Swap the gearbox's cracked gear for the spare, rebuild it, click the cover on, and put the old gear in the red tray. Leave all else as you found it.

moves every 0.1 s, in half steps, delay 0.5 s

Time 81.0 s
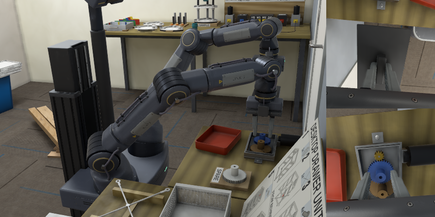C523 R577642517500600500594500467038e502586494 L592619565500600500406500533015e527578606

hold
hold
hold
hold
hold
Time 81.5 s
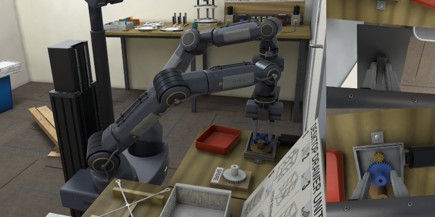C523 R577644517500600500594500467038e502586493 L592619565500600500406500533015e527578606

hold
hold
R498488500
R498476500
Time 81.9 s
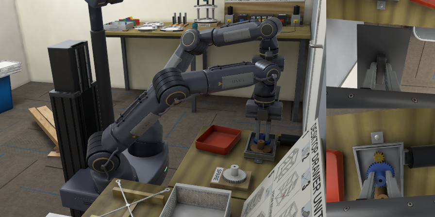C523 R577644517501600500594500467019e502586493 L592619565500600500406500533015e527578606

R498458501
R499446498
R499438479
R501446455
R502464424
R504488400
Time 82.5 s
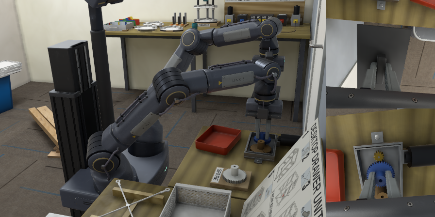C523 R577642517500600500594500467018e502586494 L592619565500600500406500533015e527578606

R503498387
R503502389
R503512398
R503530414
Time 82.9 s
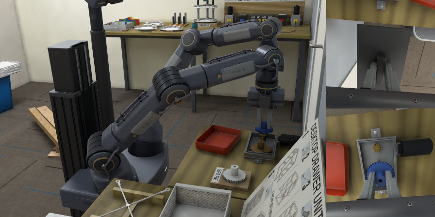C523 R578630512501600500594499467018e502586495 L592619565500600500406500533015e527578606

R501550447
R499562479
R499556496
R498540500
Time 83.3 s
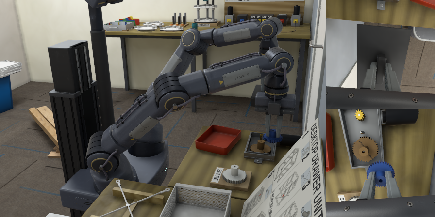C523 R579629491500600501594500467018e502588487 L592619565500600500406500533015e527578606

R498524501
R498516501500502500519
R498508501
hold
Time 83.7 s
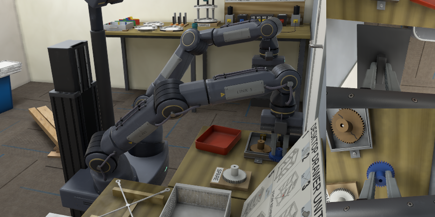C523 R580639478500600500594500467018e502591480 L592619565500600500406500533015e527578606

hold
hold
hold
hold
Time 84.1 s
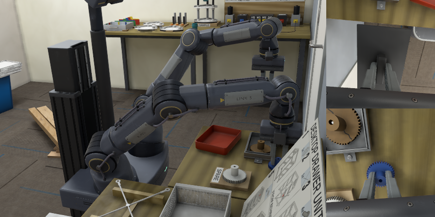C523 R580645478500600500594500467018e501591479 L592619565500600500406500533015e527578606

hold
hold
R500500502
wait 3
R498488500
R496478501
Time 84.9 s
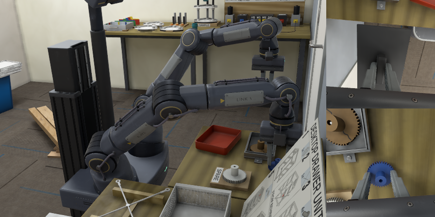C523 R580646478500600500594500466037e501591479 L592619565500600500406500533015e527578606

R498458501
R496444507
R493440529
R486450556
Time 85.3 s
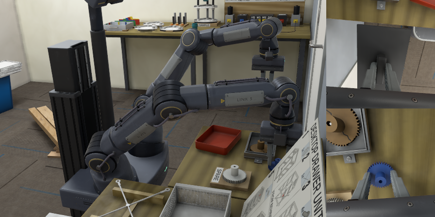C523 R580646479500600500594500466037e501591479 L592619565500600500406500533015e527578606

R480468580
R479490594e488480522
R478504598
R480516588500498500500
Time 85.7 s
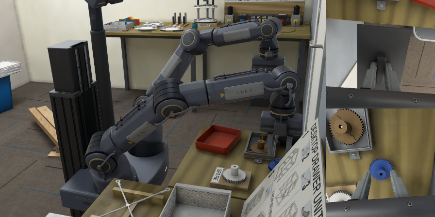C523 R580637480500600500594500466037e502590481 L592619565500600500406500533015e527578606

R486532556
R492546523
R497548503
R498542500
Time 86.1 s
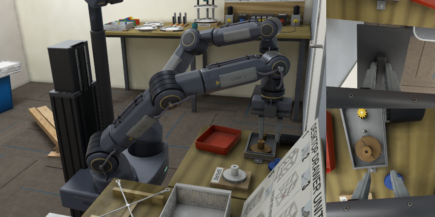C523 R576632497500600500594500466037e499586486 L592619565500600500406500533015e527578606

R498532500
R498522500
R498510500
hold
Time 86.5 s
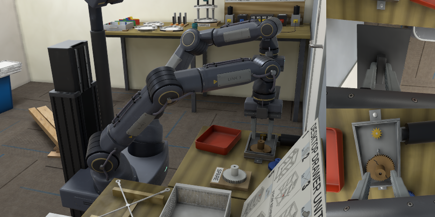C523 R574639507500600500594500467037e497584488 L592619565500600500406500533015e527578606

hold
R498498500500500500462
hold
hold
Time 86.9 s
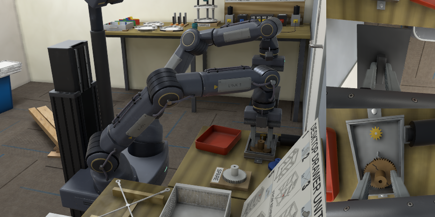C523 R574646507500600500594500467037e498584487 L592619565500600500406500533015e527578606

hold
hold
hold
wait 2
R498488500
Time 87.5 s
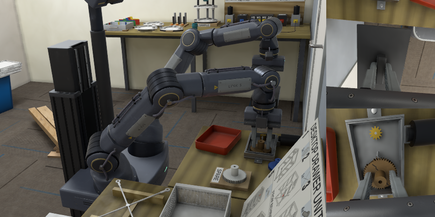C523 R574646506500600500594500467026e498584487 L592619565500600500406500533015e527578606

R498476501
R498458501
R495446503
R476442513
R454450528
R428468542
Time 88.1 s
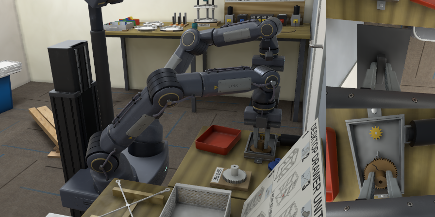C523 R574645506500600500594500467021e498584487 L592619565500600500406500533015e527578606

R410488554
R401498560
R401500558
R418512548
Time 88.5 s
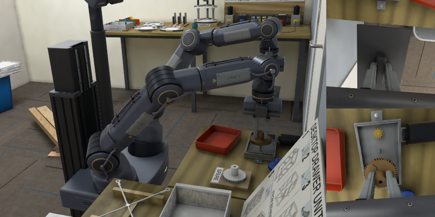C523 R572636508500600500594500467021e496582488 L592619565500600500406500533015e527578606

R439526536
R464530520
R484524508
R496514501
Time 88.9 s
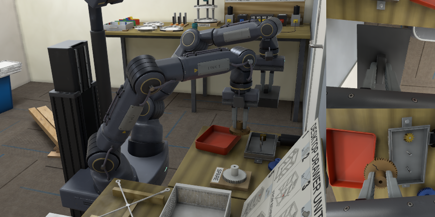C523 R555632518501600500594499467021e482573488 L592619565500600500406500533015e527578606

hold
hold
hold
R498508500
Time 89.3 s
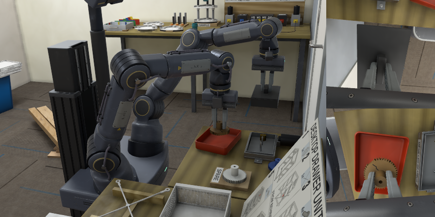C523 R542636526500600500594499467021e474570487 L592619565500600500406500533015e527578606

R498520500
R498530500
R500534500
R498528500
R498520500500500500517
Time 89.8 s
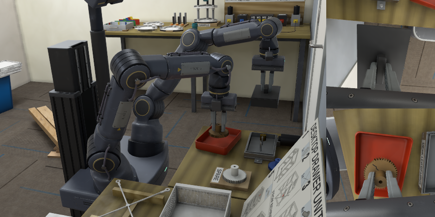C523 R542638526500600500594500467021e474570487 L592619565500600500406500533015e527578606

hold
hold
hold
hold
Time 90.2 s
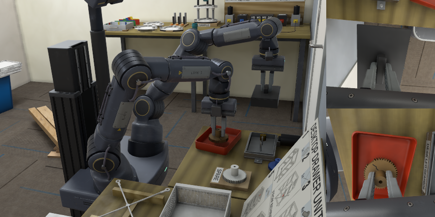C523 R542644526500600500594500467021e475570487 L592619565500600500406500533015e527578606

hold
hold
hold
R498488500
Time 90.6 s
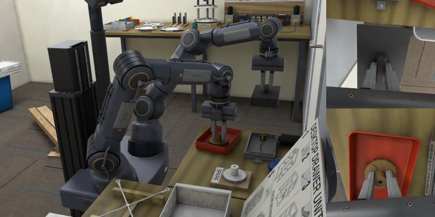C523 R542647526500600500594500467023e476571487 L592619565500600500406500533015e527578606

R498474500
R499454496
R500438485
R501444453
R502464418
R504486394
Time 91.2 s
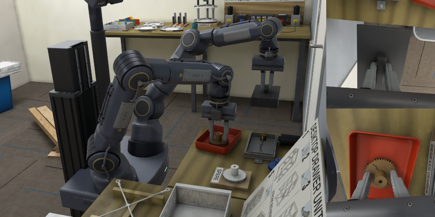C523 R542646526500600500594500467038e476571487 L592619565500600500406500533015e527578606

R505496388
R505500388
R503502387
R504502386
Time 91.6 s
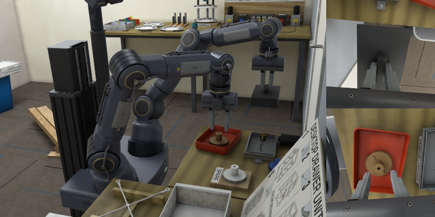C523 R542636522500600500594500467038e473570486 L592619565500600500406500533015e527578606

R505502388
R506500402
R503500420
R501500445
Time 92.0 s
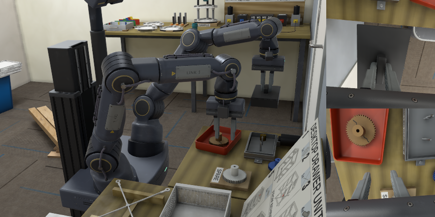C523 R544634499500600500594500467038e468570480 L592619565500600500406500533015e527578606

R500500465
R500498484
hold
hold
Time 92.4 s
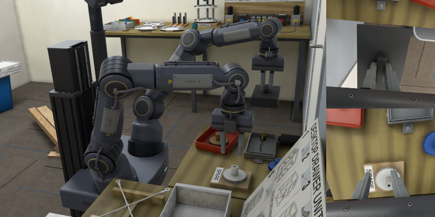C523 R545634478500600500594500467038e467572475 L592619565500600500406500533015e527578606

hold
R497506503
R497512503
R499522504500502500500
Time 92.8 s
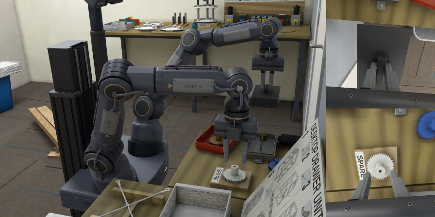C523 R546635467500600500594500467038e467573473 L592619565500600500406500533015e527578606

R499528504
R499534504
R498530501
R498524500
R498516500
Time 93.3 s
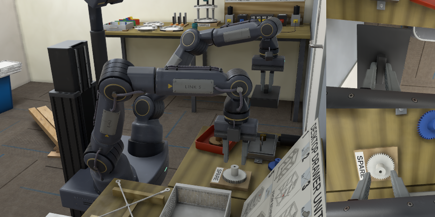C523 R545636468500600500594500467038e467573473 L592619565500600500406500533015e527578606

R500508502
hold
hold
R498498501500500500462
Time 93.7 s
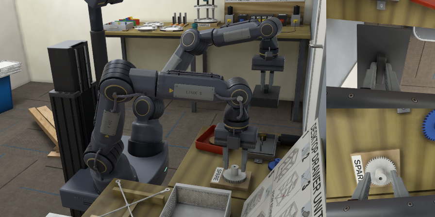C523 R546643468500600500594500466038e468573472 L592619565500600500406500533015e527578606

hold
hold
hold
hold
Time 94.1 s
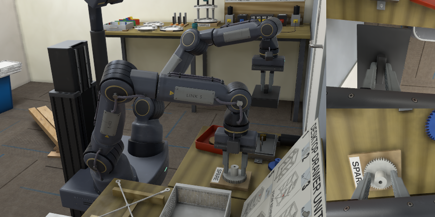C523 R546645468500600500594500466038e468573472 L592619565500600500406500533015e527578606

hold
hold
hold
R498488500
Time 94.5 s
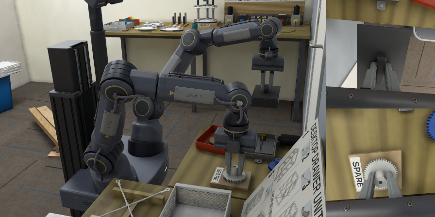C523 R546645468500600500594500466021e468573472 L592619565500600500406500533015e527578606

R498476500
R500456500
R501442504
R517440525
R535448550
R550470572
R559488585
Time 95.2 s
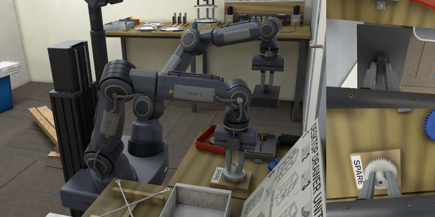C523 R546642468500600500594500466021e468573472 L592619565500600500406500533015e527578606

R566498593
R564500590
R564500590
R558502580
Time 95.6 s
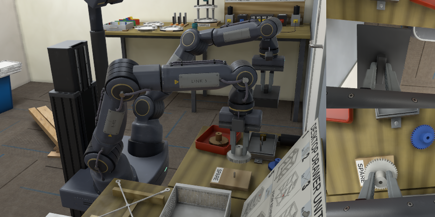C523 R551631475500600500594500466021e471573474 L592619565500600500406500533015e527578606

R548512565
R534524548
R515526522
R504524507
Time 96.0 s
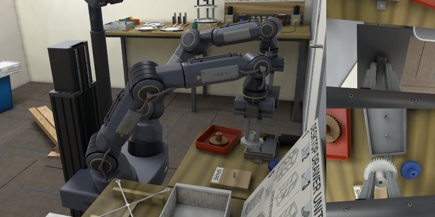C523 R564630494499600500594501466021e485577481 L592619565500600500406500533015e527578606

hold
R498504500
hold
hold
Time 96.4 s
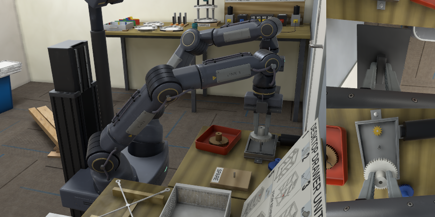C523 R574634506499600500594500466021e497583490 L592619565500600500406500533015e527578606

hold
R496500501
R496504501
R498508500
R498510500
R498510500
R498508500
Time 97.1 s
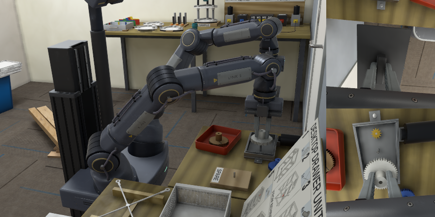C523 R574636507500600500594500466021e498583490 L592619565500600500406500533015e527578606

R498508500
R498508500
R498508500
R498510500
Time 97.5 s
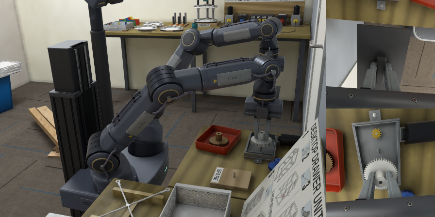C523 R574638507500600500594500466021e497583489 L592619565500600500406500533015e527578606

R498510500
R498510500
R498508500
R498508500
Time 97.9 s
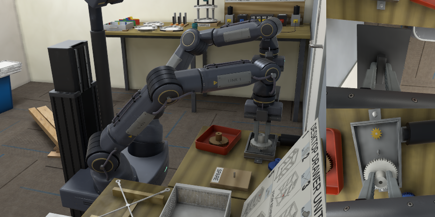C523 R574640507500600500594500466021e497583489 L592619565500600500406500533015e527578606

R498508500
R498510500
R498508500
R498506500
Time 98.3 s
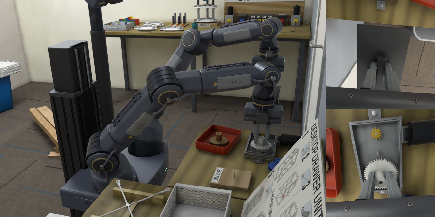C523 R574642507500600500594500466021e497583488 L592619565500600500406500533015e527578606

R498504500
hold
hold
R498500500500500500517
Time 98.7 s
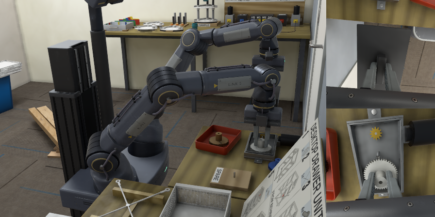C523 R574645507500600500594500466021e498584488 L592619565500600500406500533015e527578606

hold
hold
hold
R498496501
R498488501
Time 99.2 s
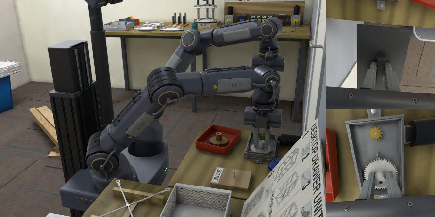C523 R574646507500600500594500466021e498584488 L592619565500600500406500533015e527578606

R498478500
R499460498
R500446492
R504450466
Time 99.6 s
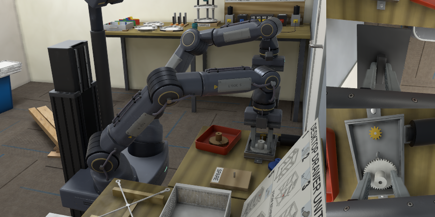C523 R574646507500600500594500466038e498584488 L592619565500600500406500533015e527578606

R512466435
R518486412
R519500406
R515506415499498498500
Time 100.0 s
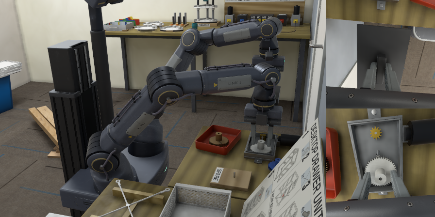C523 R574642506500600500594500466038e497583488 L592619565500600500406500533015e527578606

R511506431
R508502452
R505502472
R501500488500500500500
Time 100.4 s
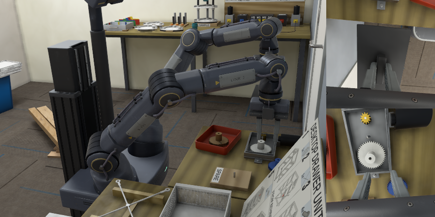C523 R576635495500600500594500466038e499586487 L592619565500600500406500533015e527578606

hold
hold
hold
R498504501
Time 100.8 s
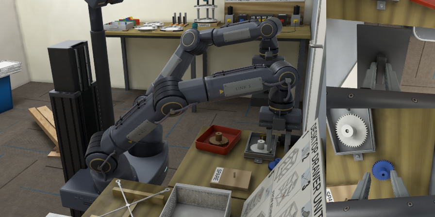C523 R579636480501600500594499467038e502590482 L592619565500600500406500533015e527578606

R498512501
R498522500
R499528498
R499532498
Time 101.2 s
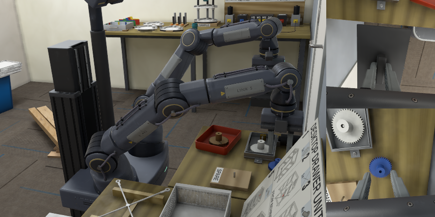C523 R580636479500600500594500467038e502591482 L592619565500600500406500533015e527578606

R498530500
R498524501
R498516501
hold
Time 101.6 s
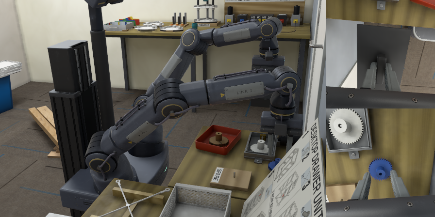C523 R580639479500600500594500467038e502590481 L592619565500600500406500533015e527578606

hold
hold
R498498500500500500462
hold
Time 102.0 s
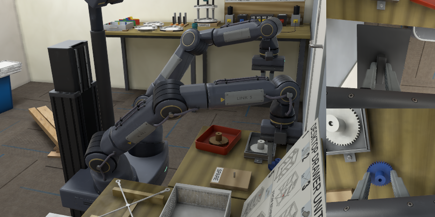C523 R580645478500600500594500467038e501591480 L592619565500600500406500533015e527578606

hold
hold
hold
hold
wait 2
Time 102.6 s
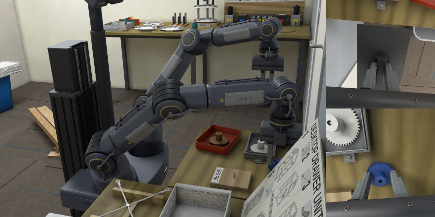C523 R580646478500600500594500467038e501591480 L592619565500600500406500533015e527578606

R498490501
R498478501
R498462501
R498450501
R498434508
R497428522
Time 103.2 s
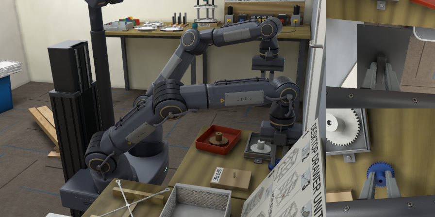C523 R580646478500600500594500467018e501591480 L592619565500600500406500533015e527578606

R495446554
R493472587
R490490605
R490496605
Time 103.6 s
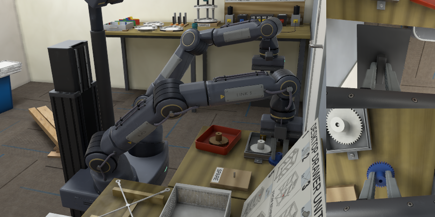C523 R580641478500600500594500467018e502590481 L592619565500600500406500533015e527578606

R491498603
R493502595
R494514575e507502520
R496526550e506504508
